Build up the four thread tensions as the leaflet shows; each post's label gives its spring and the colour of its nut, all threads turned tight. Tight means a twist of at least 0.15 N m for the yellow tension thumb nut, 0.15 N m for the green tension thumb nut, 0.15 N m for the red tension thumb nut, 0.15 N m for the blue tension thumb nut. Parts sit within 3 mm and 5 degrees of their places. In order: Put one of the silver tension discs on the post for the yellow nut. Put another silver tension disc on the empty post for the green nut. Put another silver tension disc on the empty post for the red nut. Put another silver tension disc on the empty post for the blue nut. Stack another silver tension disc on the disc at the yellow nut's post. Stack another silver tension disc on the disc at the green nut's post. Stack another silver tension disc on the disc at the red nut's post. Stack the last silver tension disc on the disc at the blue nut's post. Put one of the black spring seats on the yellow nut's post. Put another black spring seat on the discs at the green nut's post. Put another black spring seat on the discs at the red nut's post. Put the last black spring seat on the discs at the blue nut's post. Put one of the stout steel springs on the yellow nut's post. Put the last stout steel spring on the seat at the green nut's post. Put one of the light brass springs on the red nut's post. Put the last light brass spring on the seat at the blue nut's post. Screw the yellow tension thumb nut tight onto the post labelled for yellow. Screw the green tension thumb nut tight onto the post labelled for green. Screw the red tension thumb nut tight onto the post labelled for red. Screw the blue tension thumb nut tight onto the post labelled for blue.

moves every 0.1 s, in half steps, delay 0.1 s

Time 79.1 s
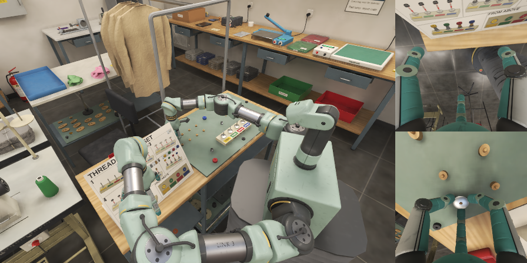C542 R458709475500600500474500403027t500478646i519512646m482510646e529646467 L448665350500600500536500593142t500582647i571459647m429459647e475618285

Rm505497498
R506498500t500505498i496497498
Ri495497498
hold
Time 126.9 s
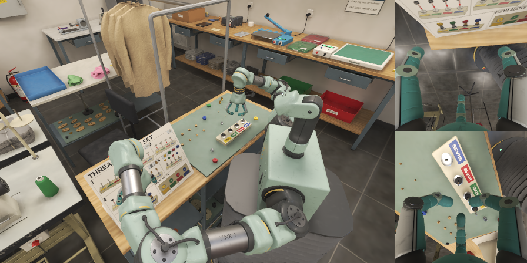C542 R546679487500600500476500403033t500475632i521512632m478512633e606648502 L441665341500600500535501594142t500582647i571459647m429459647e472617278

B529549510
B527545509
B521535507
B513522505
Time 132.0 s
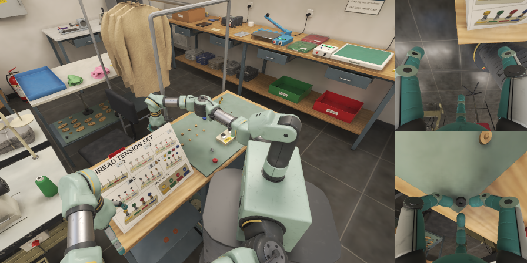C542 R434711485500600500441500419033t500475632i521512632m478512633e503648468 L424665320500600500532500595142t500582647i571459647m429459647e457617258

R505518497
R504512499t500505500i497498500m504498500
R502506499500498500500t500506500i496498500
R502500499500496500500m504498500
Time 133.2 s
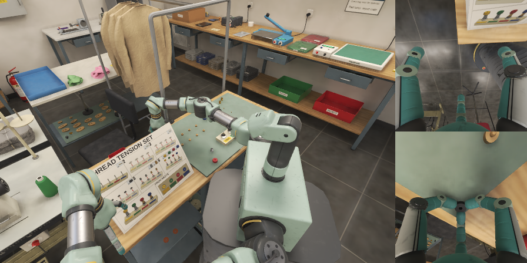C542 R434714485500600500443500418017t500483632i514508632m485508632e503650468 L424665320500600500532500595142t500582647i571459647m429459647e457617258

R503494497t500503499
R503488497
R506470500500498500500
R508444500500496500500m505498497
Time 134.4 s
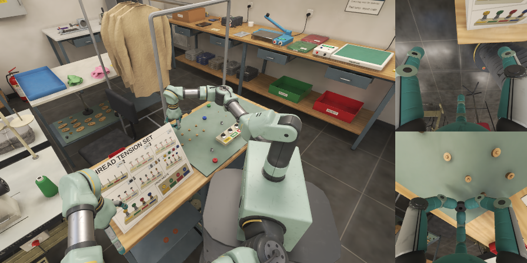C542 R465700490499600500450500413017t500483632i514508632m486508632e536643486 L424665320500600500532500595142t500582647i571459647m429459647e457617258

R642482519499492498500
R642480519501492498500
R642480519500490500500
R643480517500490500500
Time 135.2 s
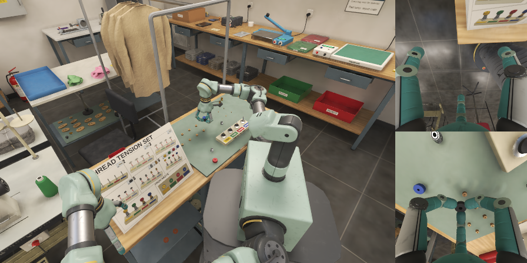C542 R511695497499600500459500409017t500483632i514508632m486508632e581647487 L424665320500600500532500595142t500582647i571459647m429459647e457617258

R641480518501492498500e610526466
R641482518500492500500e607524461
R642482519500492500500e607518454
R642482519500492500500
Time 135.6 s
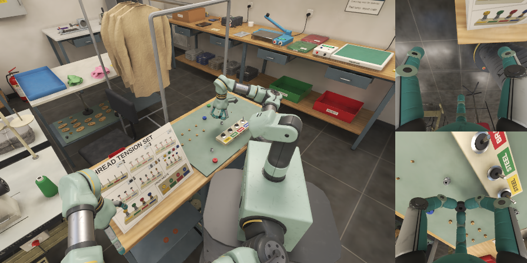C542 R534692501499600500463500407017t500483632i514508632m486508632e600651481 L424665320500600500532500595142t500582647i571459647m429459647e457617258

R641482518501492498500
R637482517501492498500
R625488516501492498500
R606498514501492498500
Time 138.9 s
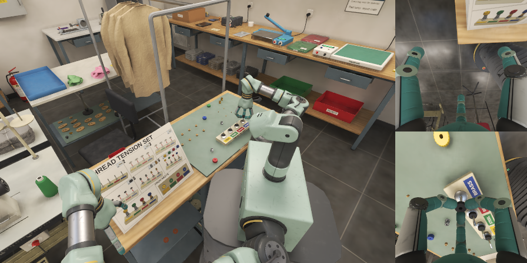C542 R566698505500600500472500404017t500483632i514508632m486508632e623652466 L424665320500600500532500595142t500582647i571459647m429459647e457617259

R501530498
R502524499
R502516499
Rt500502499i497498499m504498498
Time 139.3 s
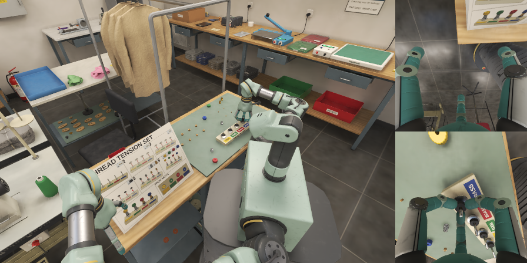C542 R566703505500600500472500404017t500483632i514508632m486508632e623654465 L424665320500600500532500595142t500582647i571459647m429459647e457617259

R501502498502498501500t500501500i499499500m501499500
R501498498500496500500t500499500i501500500m499500500
Rt500498500i502501500m498501500
Rt500496499i503502499m497502499
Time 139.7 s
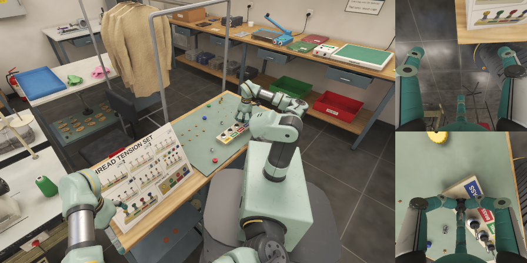C542 R566704505500600500474500404019t500482632i515508632m485508632e623654465 L424665320500600500532500595142t500582647i571459647m429459647e457617259

Rt500495500i504503500m496502500
Rt500495500i505503500m495503500
Rt500496501
hold
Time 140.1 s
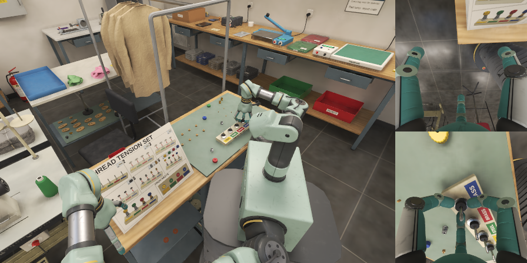C542 R566704506500600500474500403029t500477632i519511632m480511632e623654465 L424665320500600500532500595142t500582647i571459647m429459647e457617259

R501490496i502501501
R501474496m499501500
R499450498
R494422498
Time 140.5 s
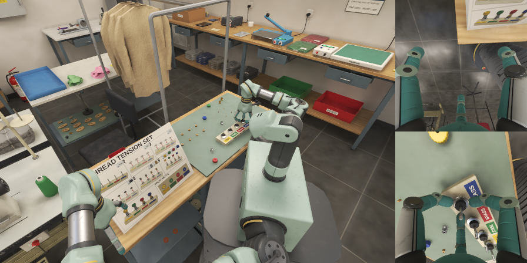C542 R566702505500600500474500403033t500475632i521512633m479512632e623653465 L424665320500600500532500595142t500582647i571459647m429459647e457617259

R472420502e471462527
R435444508e445478544
R400482514e422496560
R382514518e409508563
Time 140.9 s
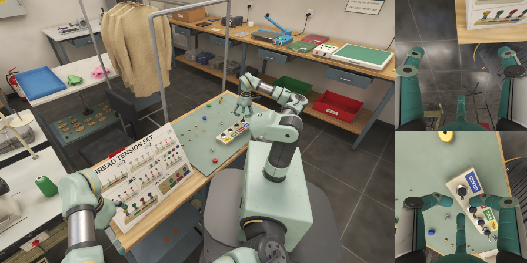C542 R560691506500600500474500403034t500475632i522513633m478512632e616648471 L424665319500600500532500595142t500582647i571459647m429459647e457617259

R382536518e408512558
R389544515502500501500e413512549
R414520510e426504539
R447472503e448494527
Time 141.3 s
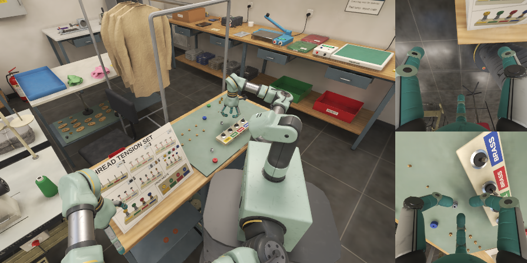C542 R541697510500600500474500403034t500475632i522513633m478512632e602650480 L424665320500600500532500595142t500582647i571459647m429459647e457617259

R477438500
R496430499
R501448498
hold
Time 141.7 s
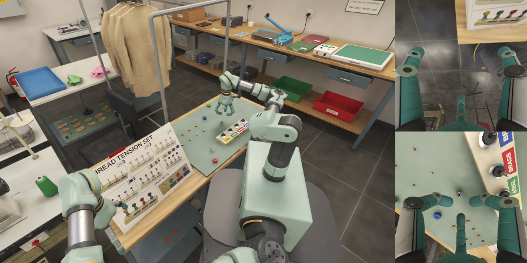C542 R537690510500600500474500403034t500475632i522513633m478512632e599647481 L424665320500600500532500595142t500582647i571459647m429459647e457617258

hold
hold
hold
hold
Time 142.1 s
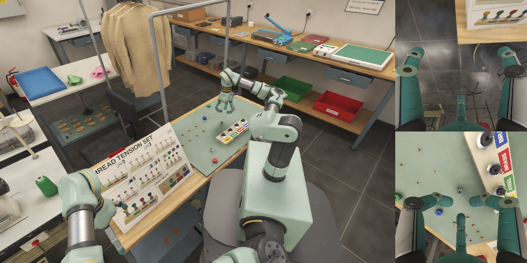C542 R536687510500600500474500403034t500475633i522513633m478512632e598647482 L424665320500600500532500595142t500582647i571459647m429459647e457617258

Rt500498503i502501502m498501503
Rt500486510i512507510m488507511
Rt500470515i530517515m470518516
Rt500452511i541523512m460524512
Ri537521504m463521504
Rt500473499i524514498m477513498
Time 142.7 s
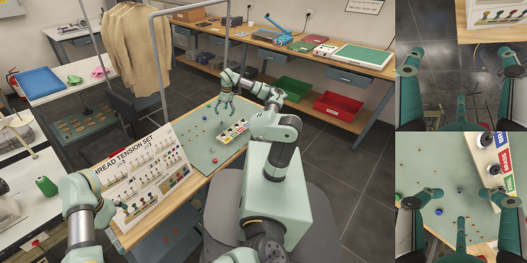C542 R536688510500600500474500403110t500437649i555531649m445532649e598647482 L424665320500600500532500595142t500582647i571459647m429459647e457617258

Rt500488498
hold
Ri501501500
Rt500502500i498499500m501499500
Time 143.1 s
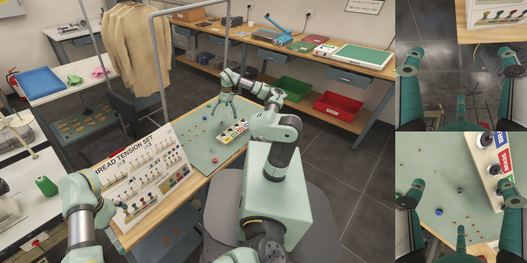C542 R536688510500600500474500403142t500418647i571541646m430540647e598647482 L424665320500600500532500595142t500582647i571459647m429459647e457617258

Rt500515500i490494500m509495500
R501498498t500513500i489494500m510494500
R499500498t500510500i490494500m510495500
R496504499t500505500i490494500m509495500
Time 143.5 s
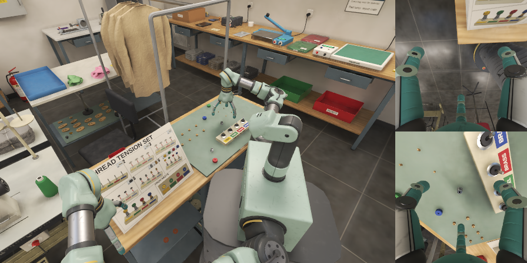C542 R536688510500600500474500403124t500431647i561535647m439535647e598647482 L424665320500600500532500595142t500582647i571459647m429459647e457617258

R496506499t500504500i490494500m510495500
R496508499t500505500i490494500m509494500
R496510499t500506500i490494500m509495500
R495512496t500507500i490494500m510494500
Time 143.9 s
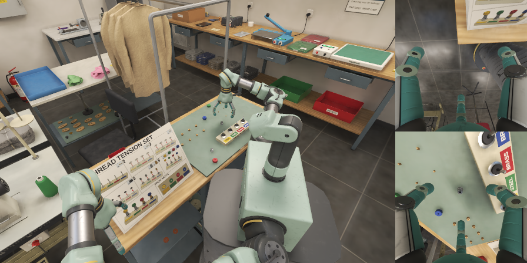C542 R536689510500600500474500403103t500437647i550529647m449529647e598647482 L424665320500600500532500595142t500582647i571459647m429459647e457617258

R495514496t500508500i490494500m510495500
R494514498t500508500i490494500m510494500
R494516498500502500500t500508500i490494500m510494500
R494518498t500508500i489494500m510494500
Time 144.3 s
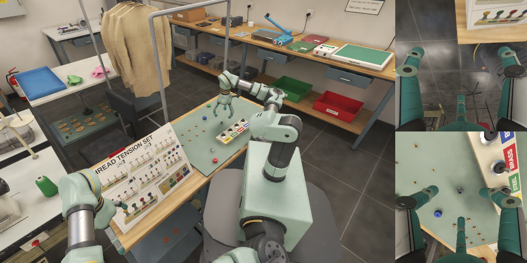C542 R535692510500600500474500403080t500446647i538522647m460523647e597648482 L424665320500600500532500595142t500582647i571459647m429459647e457617258

R494518498t500508500i489494500m511494500
R496518499t500511500i489494500m511494500
R496516499t500512500i490494500m511494500
R498516499t500513500i495497500m505497500
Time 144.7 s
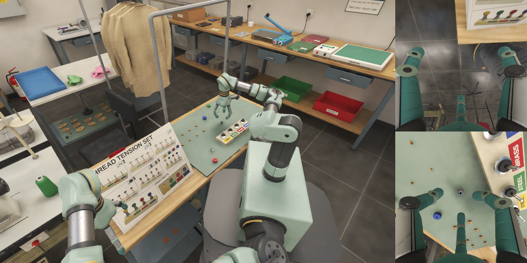C542 R534695510500600500473500404053t500457647i526515647m473516647e597648482 L424665320500600500532500595142t500582647i571459647m429459647e457617258

R498514499t500513499i496498499m505497499
R501514498t500508499m502499499
R501514498t500504499i493496498m508495498
R502512499500502500500t500505500i499500500m501499500
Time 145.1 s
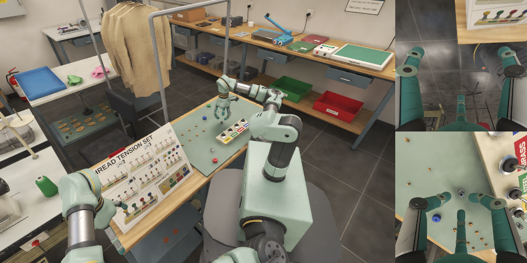C542 R533698511500600500473500404036t500471647i521512646m478513646e597649482 L424665320500600500532500595142t500582647i571459647m429459647e457617258

R502510499
R502508499t500500501i502501501m499501501
R501506496t500501500m499501501
R501506496t500501500
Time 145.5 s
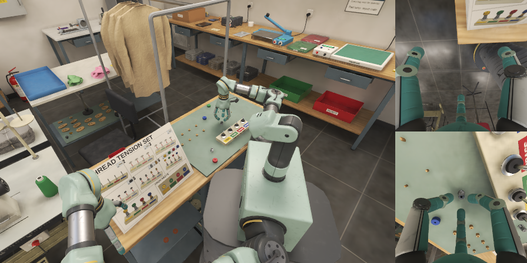C542 R533701511500600500473500404032t500474647i520512646m480512647e597649482 L424665320500600500532500595142t500582647i571459647m429459647e457617258

R501506496
R501504498
R501502498t500501500
R501500498
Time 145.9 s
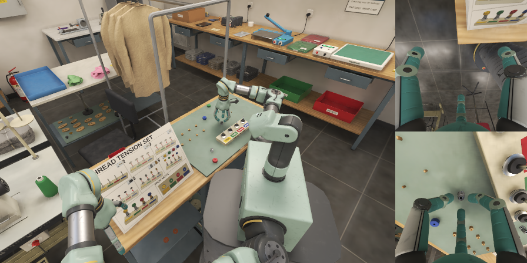C542 R533702510500600500473500404032t500475647i520512647m479512647e597649482 L424665320500600500532500595142t500582647i571459647m429459647e457617258

R501500498
R502500499
hold
hold
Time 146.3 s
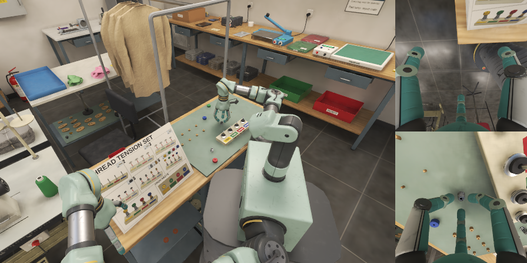C542 R533703511500600500473500404031t500476647i520512647m479512647e597649482 L424665320500600500532500595142t500582647i571459647m429459647e457617258

hold
R501506496e496508501
R501516496e496512501
R501528496
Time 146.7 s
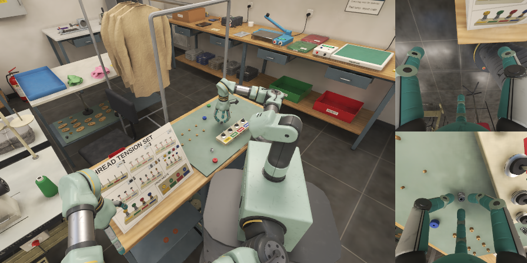C542 R533704510500600500473500404031t500476647i520512647m479512647e597650482 L424665320500600500532500595142t500582647i571459647m429459647e457617258

R502532499
R502528499
R502518499t500505500i496498500m505497500
R501508498500498500500t500512500i490494500m510494500
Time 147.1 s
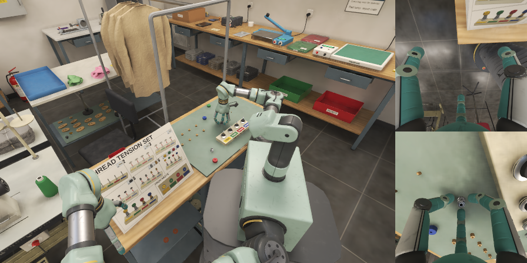C542 R533709510500600500473500404030t500477647i520512647m480512647e598651482 L424665320500600500532500595142t500582647i571459647m429459647e457617258

R501502498502496501500t500504499i495497499m505497498
Rt500502500i498499500m503498499
Rt500501499i499499499m502499499
Rt500507498i494496497m507496497
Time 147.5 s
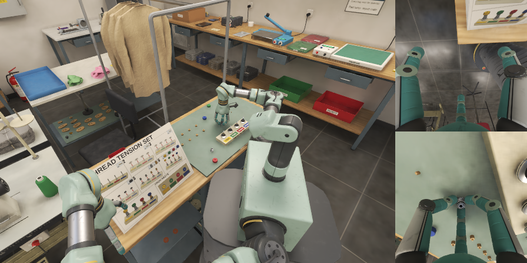C542 R533710511500600500474500403017t500483646i514508646m486508646e598651482 L424665320500600500532500595142t500582647i571459647m429459647e457617258

Rt500511496i488493494m512493494
Rt500499500i499500500m500499500
Rt500503499i495497498m504497498
Rt500507496i490494495m509494495
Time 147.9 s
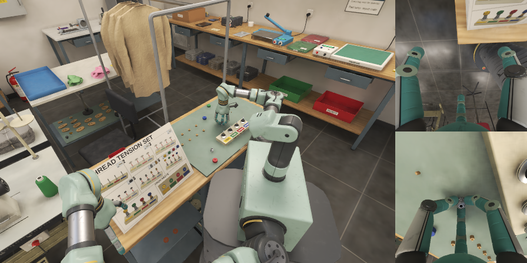C542 R533710511500600500474500403014t500484646i513508646m487507646e598651482 L424665320500600500532500595142t500582647i571459647m429459647e457617258

Rt500510495i488493493m512493493
R502494499
R502488499
R502468494
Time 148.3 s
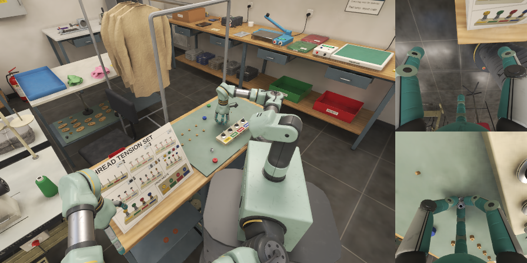C542 R533709511500600500474500403012t500486646i512507645m488506645e598651482 L424665320500600500532500595142t500582647i571459647m429459647e457617258

R500444492m511494494
R498424470
R498416437
R498420401
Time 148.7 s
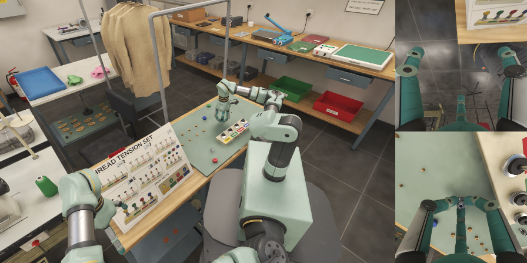C542 R533700507500600501474501403012t500486646i512507645m488507645e598650482 L424665320500600500532500595142t500582647i571459647m429459647e457617258

R498426380500502500500e503500497
R496436372
R495444369
R496462378
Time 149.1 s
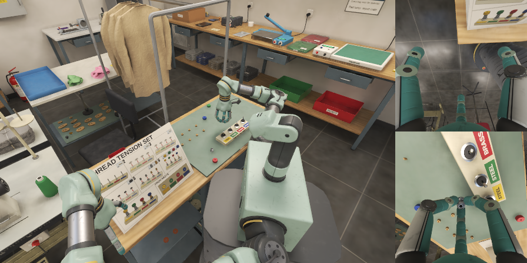C542 R532689487500600501473501404012t500486646i512507645m488507645e599649481 L424665320500600500532500595142t500582647i571459647m429459647e457617258

R496480393i490492494
R498498420
R500514450498502499500
R501518475
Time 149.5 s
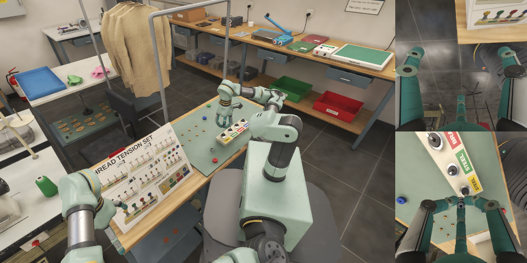C542 R532687473500600501473501404012t500486646i512507645m488507645e598650482 L424665320500600500532500595142t500582647i571459647m429459647e457617258

R501514490
R501506496
hold
hold
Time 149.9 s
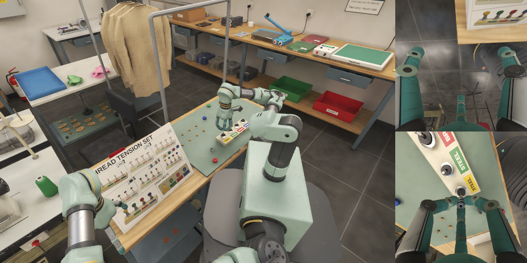C542 R532690472500600500473500404012t500486646i512507645m488507645e598650482 L424665320500600500532500595142t500582647i571459647m429459647e457617258

hold
R502500499
R503502497
R503506497
R503506497
R501506498
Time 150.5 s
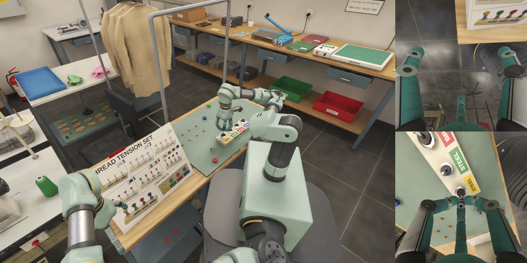C542 R532691472500600500473500404012t500486646i512507645m488507645e599650481 L424665320500600500532500595142t500582647i571459647m429459647e457617258

R501504498
hold
hold
hold
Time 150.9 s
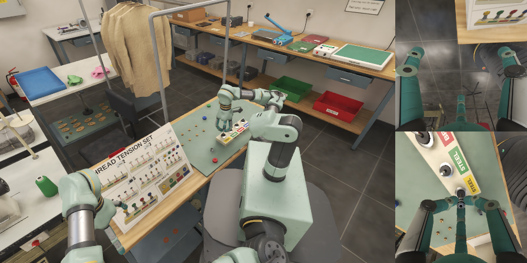C542 R532692472500600500473500404012t500486646i512507645m488507645e599650481 L424665320500600500532500595142t500582647i571459647m429459647e457617258

R502506499
R503514497
R503524497
R503526497e502514499
R501524498
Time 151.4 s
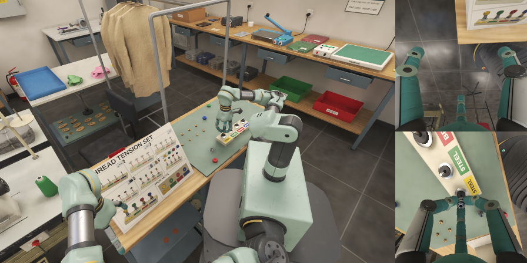C542 R532694472500600500473500404012t500486646i512507645m488507645e600651481 L424665320500600500532500595142t500582647i571459647m429459647e457617258

R501518498
R502512499
R502506499t500507497i492494496m508496496
R502502499500498500500t500502499i497498499m503498499
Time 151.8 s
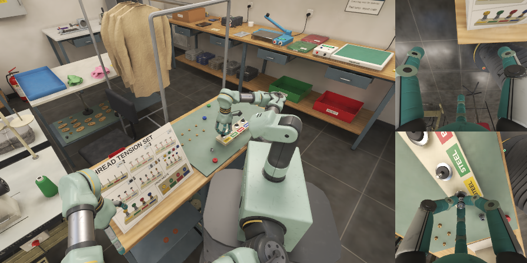C542 R532698472500600500473500404012t500486646i512507645m488507645e600653481 L424665320500600500532500595142t500582647i571459647m429459647e457617259

R501498498500496500500t500499500i501500500m499500500
Rt500498500i502501500m498501500
Rt500497500i503502500m497502500
Rt500496500i504502500m497502500
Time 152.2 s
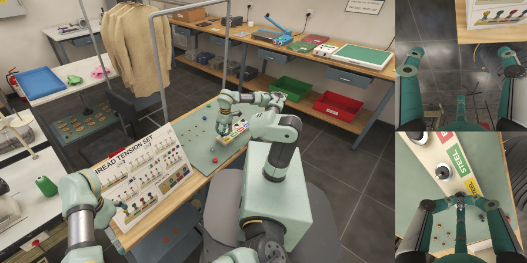C542 R532698472500600500474500403016t500483646i514508646m487507646e600653481 L424665320500600500532500595142t500582647i571459647m429459647e457617259

Rt500494500i506503500m494504500
Ri505503500
Rm496503501
R503490497t500498501 L503482497
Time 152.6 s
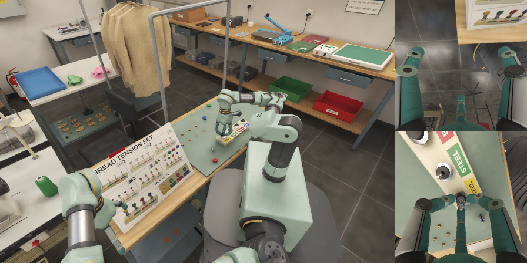C542 R532698472500600500474500403028t500478646i519511646m481511646e600653481 L424665320500600500532500595142t500582647i571459647m429459647e457617259

R503480497i501501501m498501501 L503456497
R503460497 L502428499
R501438498 L502412499
R501422498 L502408499
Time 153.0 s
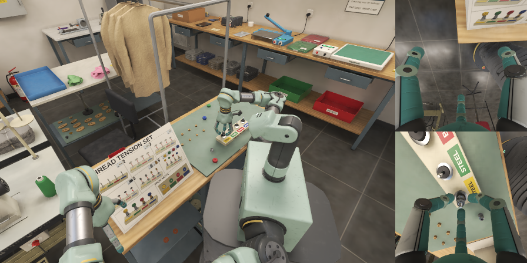C542 R532695472500600500474500403032t500476647i521512647m479512647e599651481 L424658320500600500532500595142t500582647i571459647m429459647e459612260

R501414498 L501408496
R501422496 L501408496
R501438496 L501408496
R501460496 L502422499
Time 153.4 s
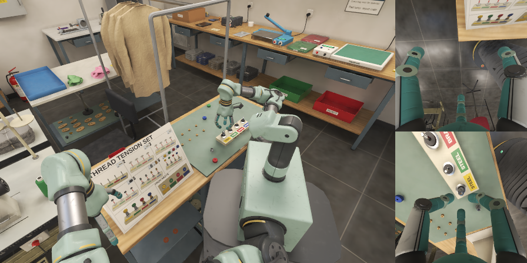C542 R532682472500600500474500403032t500476647i521512647m479512647e596648483 L424644320500600500532500595142t500582647i571459647m429459647e463602264

L502450499
hold
R501494498
hold
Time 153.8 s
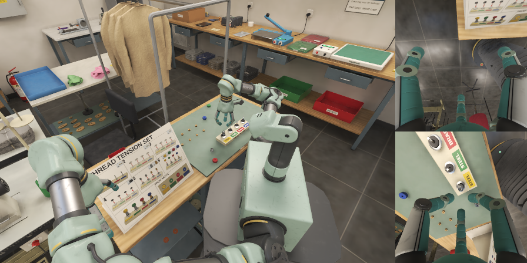C542 R532679472500600500474500403032t500476647i521512647m479512647e595647483 L424636320500600500532500595142t500582647i571459647m429459647e464598266

hold
hold
R503498497499500502500
L503496497
